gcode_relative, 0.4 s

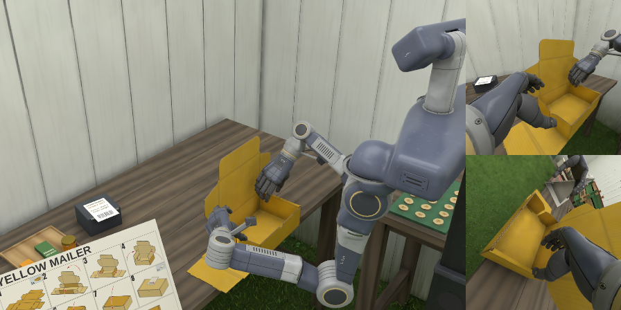R 531 -87 913, 26 0 -97, 0 100 1, 56, tips 15 12 124, 21 82 126, 4 82 125, -13 82 122, -28 84 109. L 474 185 971, 6 -75 -66, -87 28 -40, 80, tips 15 1 124, 21 -94 125, 4 -95 125, -13 -94 122, -27 -93 108. Base. Camera -274 1141 1904, 54 -68 -50, -78 -62 0

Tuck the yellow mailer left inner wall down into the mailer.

T1 G91 G1 X-7.5 Y39.6 Z-49.3 A-0.4 B13.2 C-3.1 S55.2
T2 G91 G1 X-38.1 Y-26.9 Z-10.0 A22.4 B-15.1 C-8.7 S48.4
T2 M100 (thumb) 1.0 -21.5 -1.1
T2 M100 (index) -0.1 11.7 -0.2
T2 M100 (middle) 0.1 9.1 -0.5
T2 M100 (ring) -0.1 9.0 0.0
T2 M100 (little) -0.4 9.2 1.5
